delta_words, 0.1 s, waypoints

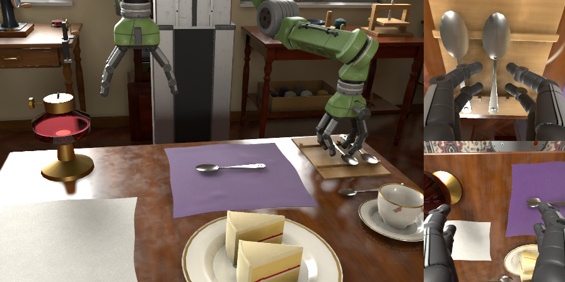R -149 287 860, 0 100 0, 98 0 20, 126, tips 18 -74 147, 18 74 147, -18 74 147, -18 -74 147. L 341 461 945, 0 100 0, -98 0 -20, 34, tips 18 25 147, 18 -26 146, -18 -26 146, -18 26 146. Base. Camera 1247, 1 43 90, 100 -3 0

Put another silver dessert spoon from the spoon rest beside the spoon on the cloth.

R right 0 tipaway 0 L left 1 down 2 away 1 cw 1 close 12t500493500i500507500m500505500r500493500 B500500500
